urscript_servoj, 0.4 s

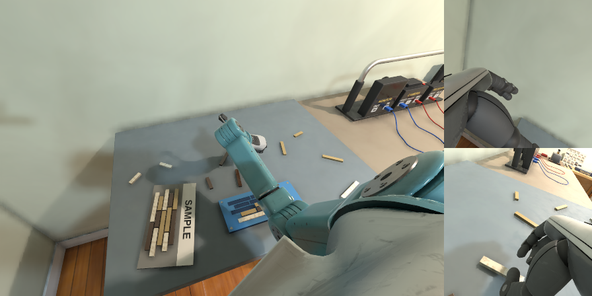R joints 20 11 9 94 -33 -102 106, 445 -481 889, 34 -17 -93, -49 -87 -2, 11, tips 18 28 106, 17 65 108, 7 44 74. L joints 97 28 -27 108 68 -103 107, 461 95 1454, 22 -83 -50, -94 -32 11, 96, tips 15 12 123, 21 -106 124, 4 -106 125. Torso joints 370. Base. Head -41 44. Camera 110 -53 1430, 54 -47 -70, -65 -76 0
servoj([0.3437, 0.1986, 0.1613, 1.6491, -0.5763, -1.7751, 1.8490]) # right
rq_move(226) # right
set_thumb([0.018, 0.028, 0.106]) # right
set_index([0.017, 0.065, 0.108]) # right
set_middle([0.007, 0.044, 0.074]) # right
servoj([1.6985, 0.4856, -0.4768, 1.8884, 1.1859, -1.7959, 1.8690]) # left
rq_move(0) # left
set_thumb([0.015, 0.012, 0.123]) # left
set_index([0.021, -0.106, 0.124]) # left
set_middle([0.004, -0.106, 0.125]) # left
set_torso([0.370])
set_base([0.000, 0.000, 0.0000])
set_head([-0.7112, 0.7750])

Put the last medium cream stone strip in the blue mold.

servoj([0.3905, 0.1885, 0.1681, 1.5083, -0.5952, -1.7152, 1.9218]) # right
rq_move(239) # right
set_thumb([0.018, 0.033, 0.105]) # right
set_index([0.018, 0.061, 0.106]) # right
set_middle([0.007, 0.044, 0.072]) # right
set_base([0.000, 0.000, -0.0005])
set_head([-0.7095, 0.7750])
